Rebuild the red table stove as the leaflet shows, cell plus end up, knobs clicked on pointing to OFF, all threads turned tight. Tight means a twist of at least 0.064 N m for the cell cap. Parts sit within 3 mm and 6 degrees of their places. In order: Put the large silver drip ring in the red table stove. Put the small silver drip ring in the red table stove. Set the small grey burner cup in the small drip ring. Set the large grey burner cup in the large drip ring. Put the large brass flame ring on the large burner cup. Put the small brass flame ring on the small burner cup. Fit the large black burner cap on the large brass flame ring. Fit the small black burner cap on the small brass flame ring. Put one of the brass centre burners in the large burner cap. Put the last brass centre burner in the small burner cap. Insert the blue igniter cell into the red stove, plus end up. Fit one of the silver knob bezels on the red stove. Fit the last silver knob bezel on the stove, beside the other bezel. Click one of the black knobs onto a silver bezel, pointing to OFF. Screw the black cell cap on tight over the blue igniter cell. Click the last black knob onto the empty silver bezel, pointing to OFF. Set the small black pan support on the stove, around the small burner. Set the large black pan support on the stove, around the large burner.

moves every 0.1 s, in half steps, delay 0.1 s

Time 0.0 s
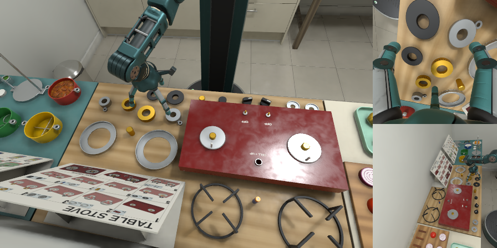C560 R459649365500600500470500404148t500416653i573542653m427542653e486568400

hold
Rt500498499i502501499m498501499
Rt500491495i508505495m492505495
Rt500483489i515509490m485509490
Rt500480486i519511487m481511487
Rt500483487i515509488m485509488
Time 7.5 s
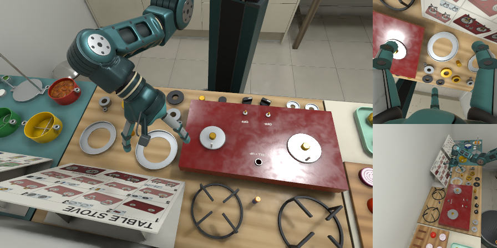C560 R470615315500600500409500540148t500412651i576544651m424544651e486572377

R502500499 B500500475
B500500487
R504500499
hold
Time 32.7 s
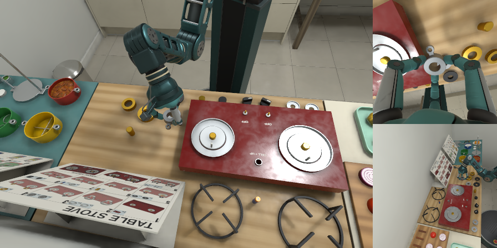C560 R482634334499600499446501584041t500471652i525515652m476514652e497617396

R613500452
R598500459500496500500
R572504472
R544508483
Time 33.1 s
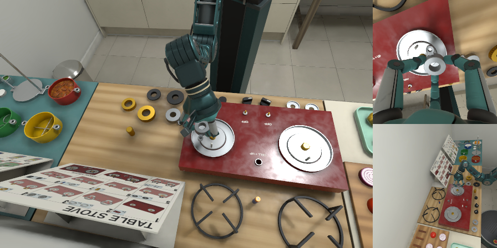C560 R506634324499600500444499583041t500471652i525515652m476514652e508616390

R519506493
hold
hold
hold
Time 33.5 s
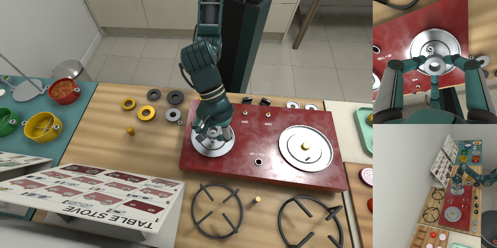C560 R512636322500600500444500583041t500471652i525515652m476514652e511616390

hold
R499500502498498499500
R499502502
R499506502
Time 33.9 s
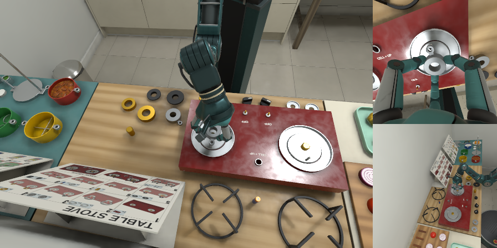C560 R512636322500600499443501582041t500471652i525515652m476514652e511616390

R499510502
R500512500
R500510500
R500510500
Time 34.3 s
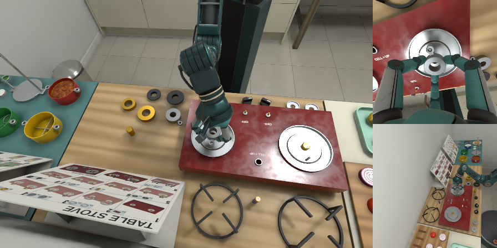C560 R512638322500600499443501582041t500471652i525515652m476514652e511617391

R500510500
R500510500
R500510500
R500512500
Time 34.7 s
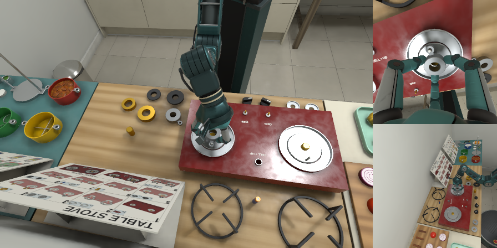C560 R512640322500600499443501582041t500471652i525515652m476514652e511617393

R500512500
R499510502
R500510500
R500508500
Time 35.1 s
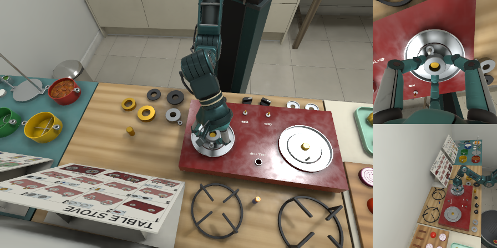C560 R512643322500600499443501582041t500471652i525515652m476514652e511618394

R500504500
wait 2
Rt500507498i491495497m509494497
R500500500t500501500i499500500m501499500
R500498500t500499500i501500500m499500500
Rt500498500i501501500m499501500
